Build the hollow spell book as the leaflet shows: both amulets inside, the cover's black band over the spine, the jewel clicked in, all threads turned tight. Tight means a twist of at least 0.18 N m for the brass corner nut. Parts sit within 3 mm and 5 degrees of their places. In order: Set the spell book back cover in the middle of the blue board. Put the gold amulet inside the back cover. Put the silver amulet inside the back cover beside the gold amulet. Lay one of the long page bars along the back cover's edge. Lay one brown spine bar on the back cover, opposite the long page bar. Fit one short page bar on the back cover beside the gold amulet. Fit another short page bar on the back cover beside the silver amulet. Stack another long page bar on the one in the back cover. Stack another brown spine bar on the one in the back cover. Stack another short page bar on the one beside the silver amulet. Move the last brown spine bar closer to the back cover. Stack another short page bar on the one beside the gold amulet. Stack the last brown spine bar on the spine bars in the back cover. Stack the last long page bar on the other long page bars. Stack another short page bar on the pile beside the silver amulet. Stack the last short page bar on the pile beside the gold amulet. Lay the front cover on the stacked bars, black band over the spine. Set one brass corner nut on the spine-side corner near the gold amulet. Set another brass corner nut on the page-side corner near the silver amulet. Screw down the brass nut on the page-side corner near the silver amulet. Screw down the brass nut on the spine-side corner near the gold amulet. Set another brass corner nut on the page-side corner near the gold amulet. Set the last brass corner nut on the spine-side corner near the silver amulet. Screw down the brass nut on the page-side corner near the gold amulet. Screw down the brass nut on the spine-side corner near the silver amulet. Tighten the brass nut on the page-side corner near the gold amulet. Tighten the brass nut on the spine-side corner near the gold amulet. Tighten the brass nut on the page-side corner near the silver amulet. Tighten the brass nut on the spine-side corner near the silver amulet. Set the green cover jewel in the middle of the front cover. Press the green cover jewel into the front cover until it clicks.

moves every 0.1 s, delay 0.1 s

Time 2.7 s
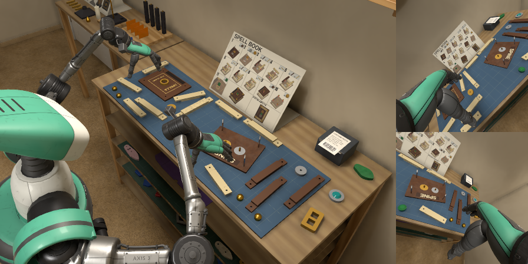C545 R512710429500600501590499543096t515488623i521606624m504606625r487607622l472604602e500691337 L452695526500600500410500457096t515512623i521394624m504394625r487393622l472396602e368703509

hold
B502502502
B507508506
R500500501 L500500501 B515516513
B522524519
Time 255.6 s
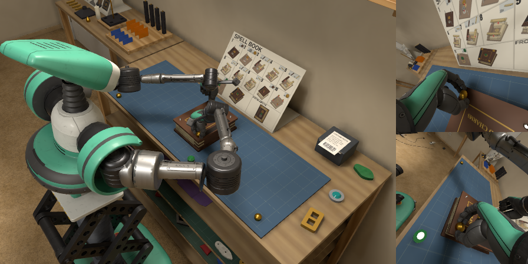C545 R505749498504600500451502587019t515530623i523564624m507565624r490540562l479539556e520688396 L519749550497600500492500400020t516470624i524435624m506434625r490459564l479461558e434708532

R500499500500539500500m499496499l500500498 L499499501500540500500t499491498m500504499r500500497l501499497
R500499501500540500500t502506499i499497500m499495499r500501497l500500498 L499499501500541500500
R500500500499541500500t502508498i499496499m499494498l500500498 L499500500500542501500r500500497l500500498
R500500500499545500500t502506499r500501497l500501498 L499500500499545501500t498491497i499504499r500500497l500500498e472499520
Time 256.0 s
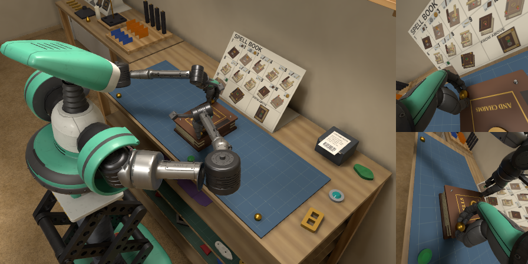C545 R505749498504600498506502600019t515531623i523564625m506566625r490541559l479540553e520683393 L519749550498600502438500421019t517469624i524436625m506435625r490459561l479460555e422711544

R500500500499549500500t501507498m500494498 L500500500499548500500
R500500500499551499500r500501498l500501499 L500500501499551500500
R501500499499552499500l500501499 L499500501499552500500t497491498r500499498l500499498
R501500499499552499500i499495499r499501499 L499500501499551499500
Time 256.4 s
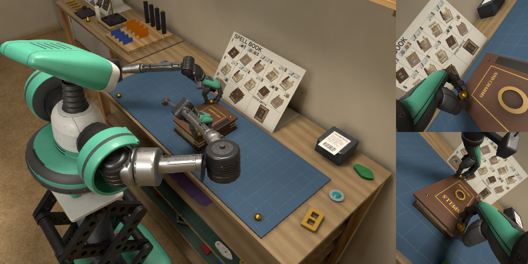C545 R505749499501600496563502578019t516531623i523564625m506566625r490542557l478541552e521683402 L519749550498600503404499471019t517469624i523437624m506435625r490460558l479461553e412711550

R500500499499551499500t501504499i499496499m500495498r499501499e494503548 L500500501500551499500
R500500499499550499500t500503499i500497499 L500500501500551499500t497491497r499499499l500499499
R500500499498549500500e489500543 L501500501499550500500t497492498i500503500
R499500499498540500500t500502500i500499500m500498500e488489535 L501500501499541500500t498496499i500501500m500502500
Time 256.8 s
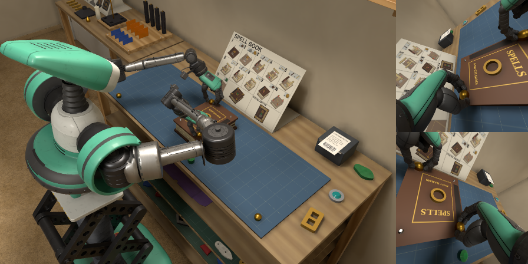C545 R505749499499600497600501505019t516531624i524564625m506566625r490543556l478542551e519685421 L518749550501600503414500552019t517469624i523436625m506435625r490458556l478459551e416710549

R499499499499528500500t500501500i499500500m500501500e490486524 L500500499500529500500t501500500i500501500m500499500r501501500l500501501
R499499498499516500500t500499500i499502500m500501500 L499500499500516500500t500501500i500500499m500498500
Rm500501500 Lt500501500i500499500m500498500
Li500499500
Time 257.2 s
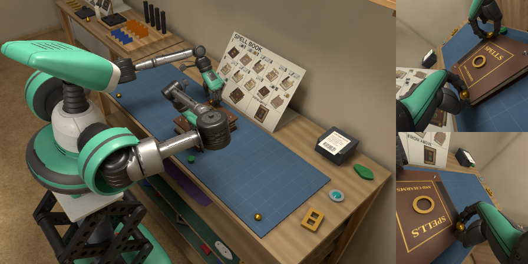C545 R505749498497600496595501469022t516529624i524566625m506567625r490543556l478542551e515682432 L519749550502600502438500579021t517470624i524435625m506434625r491459556l478460552e428705541

Lt500501500
Ri500500501m500501500
R500494500t500497500i500504500m500504500e498490501 L500495499t499507500i500495500m500496500r500500502l501500501
R500487500t500496500e497479499 L500487500t498508500i500493500r500501503
R504479493501494500500r500499501e501478487 L492479503500495499500t498506500r499501507l501501505
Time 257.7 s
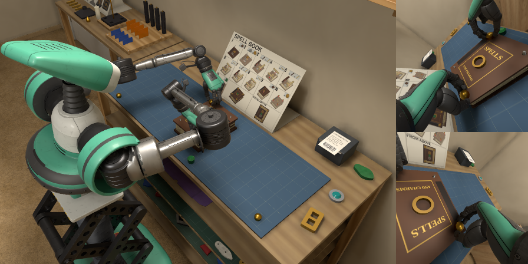C545 R504748498497600496595501470025t516528624i524567626m506568625r490543556l478542551e515681432 L519748550502600502438500579025t517473624i524433625m506432625r491459557l478460552e428704541

R509476483501485501500t500497500r501497503l500499501e508480467 L480474505500488499500t499502500i500499500m500498500l500501504
R516482474501478501500t499498500r500498506l501498505 L467481509500480500500
R519491468501473501500t499498500i500501500r500499505l500498504 L458491511499474500500r500500502l500500502
R521498464501469501500l500500504 L453498513499470499500r500500502
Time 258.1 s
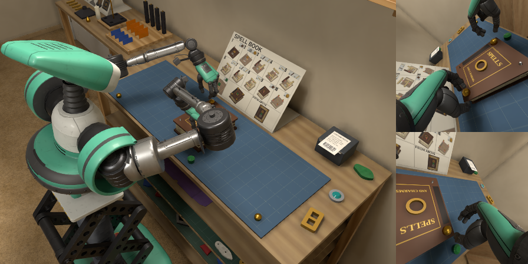C545 R509740492497600497599502488032t516524624i523570625m506571625r490540559l478541552e517672419 L511740553502600503426500567035t515478624i524428625m506429625r490460563l479461556e415706551

R522500463502467501500r500500502l500499504 L450499513499468499500l500500502e429504520
R523500462502467500500r500500502l501499504 L449499513499467499500r500499502e431497514
R523499461502467500500r500500502 L449499512498467500500l500500502e435493507
R523501460501466501500r500500502 L449500512498468500500
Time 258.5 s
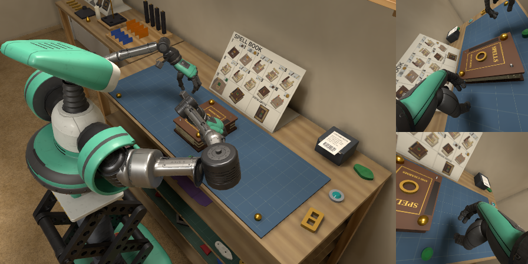C545 R517739479498600498596503529033t515523624i524571625m506571625r490540562l478539557e517676386 L493739558503600503405501532035t515478624i524429625m506428625r490460565l478461558e385709560

R524499461501466501500r500500502 L449498514499468500500
R524501461501466500500r500500502 L449501514499467500500
R524500461501466500500 L449501515499467500500
R524500461501467500500 L449500515499468500500
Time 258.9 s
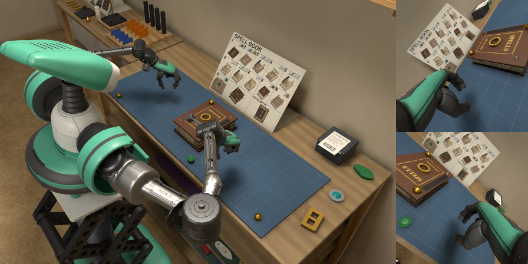C545 R528739459498600498565503576033t515523624i524571625m506571625r490540565l479539559e503687357 L468739565502600503402503478035t515478624i524429625m506428625r490459566l478461560e360704559

R524500461501466500500 L449500515499468501500
R524500461501466500500 L449500514499467501500
R524500462501466500500 L449500515499467500500
R523500462501465500500 L449500515499467500500
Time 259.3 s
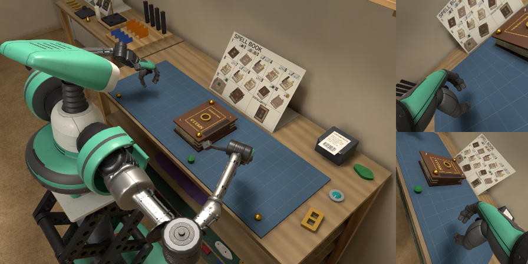C545 R537739444499600498527502596033t515523624i524571625m506571625r490540566l479539559e493693347 L449739570501600503420503440035t515478624i524429625m506428625r490459566l478461560e341693553

R523499462501465500500 L449500515499467501500
R523499462501466499500 L449500515499467501500
R523500462500466499500 L449500516499467501500e482484482
R521509465499468500500 L454510514499471501500e488490486
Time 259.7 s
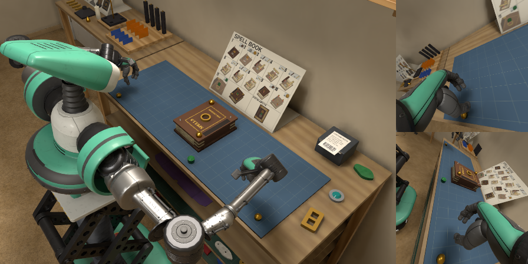C545 R548739426500600500472500596033t515523624i524571625m506571625r490540566l479539559e496692349 L424739577501600502463502407035t515478624i524429625m506428625r490459566l478461560e330682545

R518524471499473500500 L463526511500476501500e494495493
R512536481499481500500 L475537508500484501500e499501500
R506540491499490500500 L489539504e505506506
R502533498 L498532501500498500500
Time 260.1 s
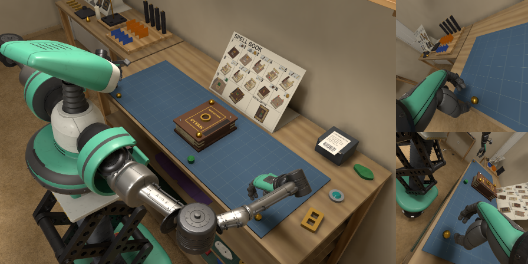C545 R555748413500600500438500579033t515523624i524571625m506571625r490540566l479539559e503689356 L408749582500600502497502400034t515478624i524429625m506428625r490459566l478461560e326679541

R499523499 L500522499
R499512500 L500510500500500500500
L499504499
hold
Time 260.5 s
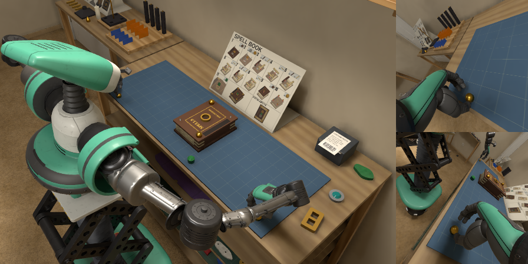C545 R556759413500600500436500577033t515523624i524571625m506571625r490540566l479539559e505690358 L408759583500600502498502400034t515478624i524429625m506428625r490459566l478461560e328682543

L500500500
hold
hold
hold
hold
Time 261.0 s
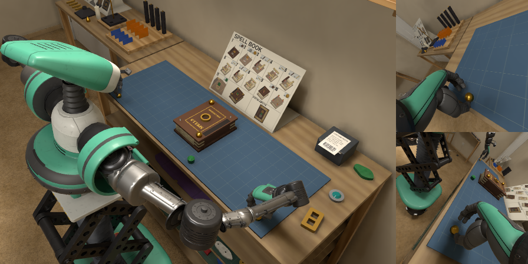C545 R556759413500600500436500577033t515523624i524571625m506571625r490540566l479539559e505690358 L408759582499600502498502400034t515478624i524429625m506428625r490459566l478461560e328682543

R501503499501500499500 L500503500499499500500
R501507498 L500507501
R501512499 L500512501499499500500
R500514500t500501500i500499500m500497500 L500513500t500497500i500501500m500502500
R500512500t500507500i500493500m500492500 L500511500t500492500i500507500m500508500
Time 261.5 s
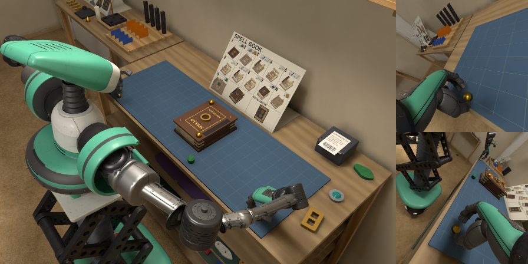C545 R556762412501600501436500577033t515523624i524571625m506571625r490540566l479539559e505691358 L408762583499600500500500400034t515478624i524429625m506428625r490459566l478461560e329683544

R500507500t500510500i500489500m500490500 L500507500t499489500i500510500m500511500
R500503500m500495500 L499504500t500497499i500501500m500501499r500500499l501500499
Rt500497500i500499500m500499500 Lt500494499i499500500m500501499r500500497l501500498
Rt500502499m500498499 L500500500t501491497i499501499m500502498l501500497
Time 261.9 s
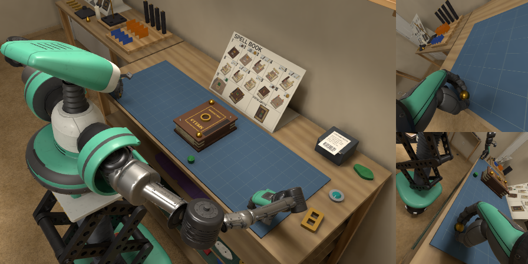C545 R556765412501600501436500577020t515529624i524564626m506563626r490540566l479539559e505691359 L408766583499600500500500400021t515471625i524436625m506435625r490459566l479461560e330684545

Rt501507498i499498499m500496498r500500498l500501498 Lr500500497
Rt501511497i499496499m500495498r500500497l501500497 Lt500491498i500505499m500505499r500500497l501500497
Rl501501497 Lr500500497
Ri499495499r500500497l501501497 Lt500496499i500503499m500504499r500500497l500500498
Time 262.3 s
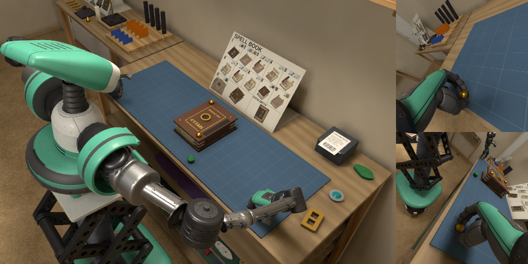C545 R556766412501600500436500577020t515529624i524564625m506563625r490540565l479539558e505691359 L408766583499600500500500400019t516469623i523434625m506434625r490460563l479461557e330684545

Rt501509498m499495498r500500497 Lr500500497l500500498
Ri499494498l500500498 Ll500500498
Rr500500497l500500498 Lt500494499i500502500r500499497l500499498
R500499500 L500498500
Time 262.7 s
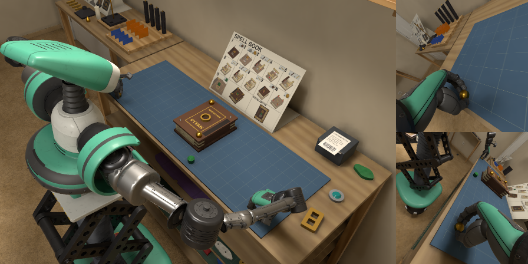C545 R556766412501600501436500577018t515530623i523564625m506562625r490540561l479540555e505691359 L408766583499600500500500400020t515470624i524435624m507435625r490460559l479461554e330684545

R500493500r500501497l500501498 L500493500
R500484500 L500485500
R500469500 L499471500t501493498i499503499m499505499r499499499l500499499
R499457502i500495499r500501499l500501499 L501459499
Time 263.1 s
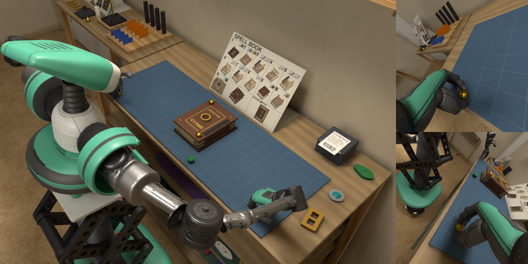C545 R556763412501600501436500577018t515530624i523564625m506562625r490541558l479541552e505691358 L408763583499600500500500400020t515470624i524435625m507435625r490459557l479460552e329683544

R498453512 L508453493
R496458525 L517456486t501491498i500504500r500499499
R494474541t500509498r499501499e511490512 L530472477499499500500t500490497i500504499m500505498l500499500
R492490553e516489521 L541489470499498500500
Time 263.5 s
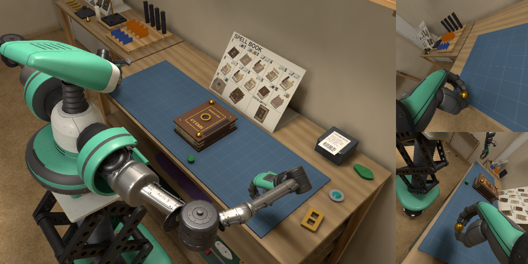C545 R556746416501600501436500577018t515530624i524564625m506562625r490542557l478542551e504689357 L410746581500600501500501400019t516470624i523435625m506436625r490458556l478459551e328681542

R492498559e517489526 L546498466500498500500m500506498
R492500559 L547500465500498500500i499504499
R491500558 L546500464500498500500e560541525
R491500557 L544500464500498499500e565530517
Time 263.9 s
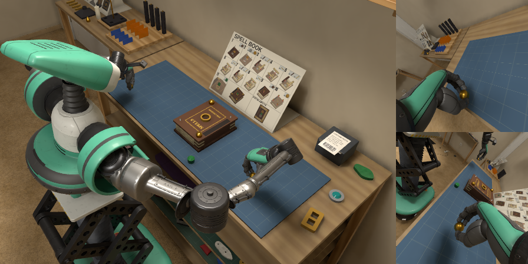C545 R552741441501600500436501577018t515530624i524564625m506562625r489542556l478542551e511684368 L429741566500600500502500400018t516469624i524436625m506436625r490457556l478458551e346698555

R492500551 L540500468e557506514
R493499545 L535500473499499500500e550484511
R494500542 L533500474e548476508
R493500548 L537499470500498500500e556476503
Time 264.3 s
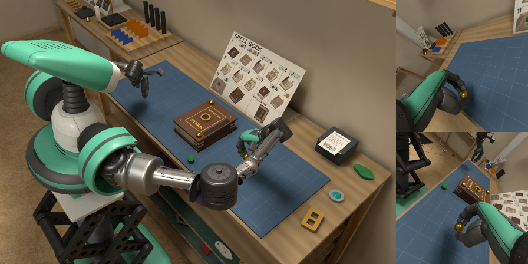C545 R549742461501600500436500577018t515530624i524564625m506562625r489542556l478542551e517682382 L445742553500600500505500400018t516469624i524436625m506436625r490457556l478458551e371702562

R492501555 L542499466e562478497
R491499558t501509498i499494498m501496499r500501499 L545499465500498500500e563480491
R491499558 L545500465e560483485
R491500558 L544500465499499499500e555481480
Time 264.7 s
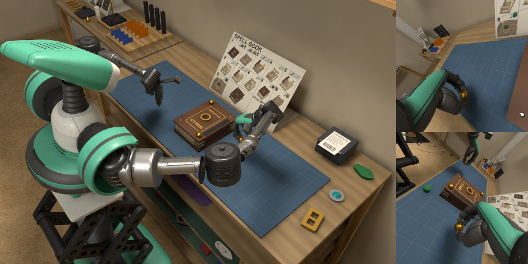C545 R546741486500600500436500577018t515530624i524564625m506562625r490542556l478542551e520681400 L464742538500600500508500400018t516469624i524436625m506436625r490457556l478458551e396692560

R491499558501499499500 L541499467499499499500e549475476
R491498557 L533501473500498499500e539474476
R491500554e484514556 L525504480e529480479
R493502545 L514507489e516488487
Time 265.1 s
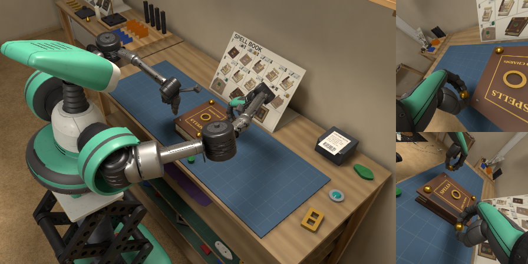C545 R542741508500600501435500576018t515530624i524563625m507562625r490543556l478542551e518683424 L480742525500600500510500400018t516469624i524436625m506436625r490457556l478458551e418683550

R495506534 L505508496e506495495
R498506519 L501504499e501498499
R498508507
R500505500 L499499499
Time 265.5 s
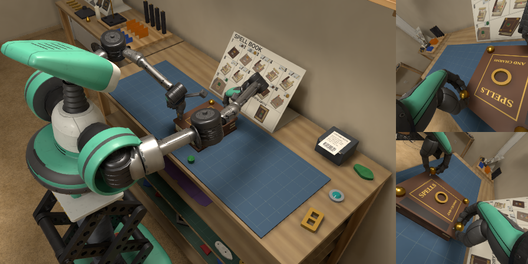C545 R539744526500600501435500576018t515530624i524563625m507562625r490543556l478542551e510689442 L485745521500600500511500401018t516469624i524436625m506436625r490457556l478458551e422679547

hold
hold
Rt502510498
hold
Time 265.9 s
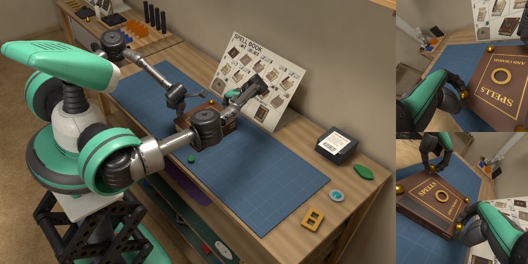C545 R539745526501600501435500576018t515530624i524563625m507562625r490543556l478542551e510690442 L485745521500600500511500401018t516469624i524436625m506436625r490457556l478458551e422679547

R500499500
hold
R500499500
hold
hold
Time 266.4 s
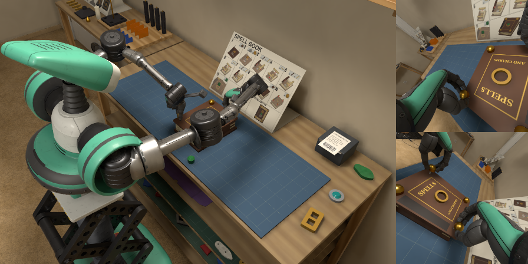C545 R539745527501600501435500576018t515530624i524564625m507562625r490543556l478542551e510690443 L485745521500600500511500401018t516469624i524436625m506436625r490457556l478458551e422680547

R499501499 L500501499e502498498
R499502499500499500500 L500502499500500501500e502493497
R500503499 L500504499e502493497
R499504500 L500505499e502494497
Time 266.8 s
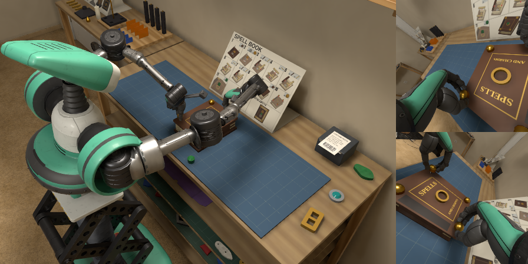C545 R539746526501600501434500576018t515530624i524564625m507562625r490543556l478542551e510690443 L485746521500600500511500401018t516469624i524436625m506436625r490457556l478458551e423678546

R499506500 L500505500500499500500
R499505500 L499504500
L499503500
R500501500 L500501500
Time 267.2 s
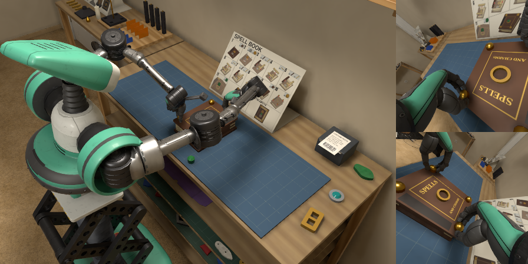C545 R539748526501600501434500576018t515530624i524563625m507562625r490543556l478542551e509691443 L485748521500600500511500401018t516469624i524436625m506436625r490457556l478458551e423677545

hold
hold
R500499500
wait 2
R499499500499508500500 L499499501500508500500
R499499500499517500500 L499499501500517500500
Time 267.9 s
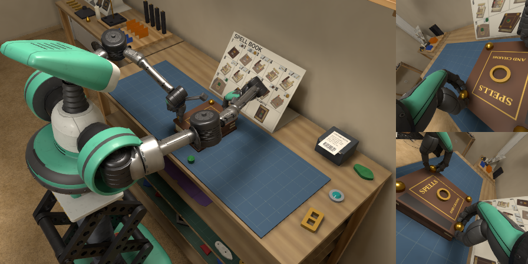C545 R539748526501600501434500575018t516530624i524563625m507562625r490543556l478542551e509691443 L485748521499600500511500401018t516469624i524436625m506436625r490457556l478458551e424678545

R499499499500530500500t502510497m499497499e521490459 L499499501500530499500t499490497m501506497
R499499499500541499500 L500499501499541499500
R498499500500543499500 L500499500500544500500e467491518
R498499501501541500500 L500499500500541500500
